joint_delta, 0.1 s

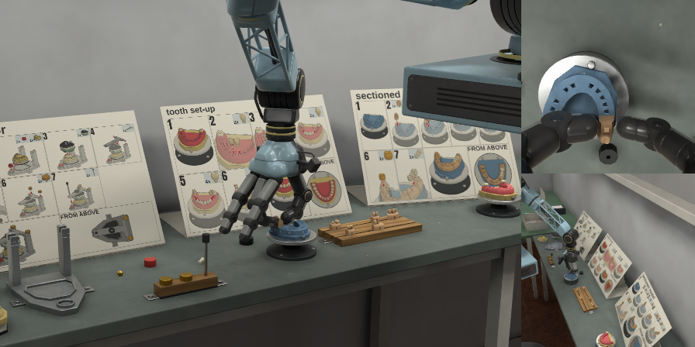R joints -65 76 -54 125 -80 -54 35, 519 149 65, -1 2 -100, 7 100 2, 16, tips 0 -21 157, 30 116 164, 0 18 160, -30 116 164. Torso joints 711. Camera -631 1381 600, 68 -69 -25, -71 -70 1

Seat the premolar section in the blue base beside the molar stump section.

R500500500500500500500499t500501500i500508495m500500500r500508495
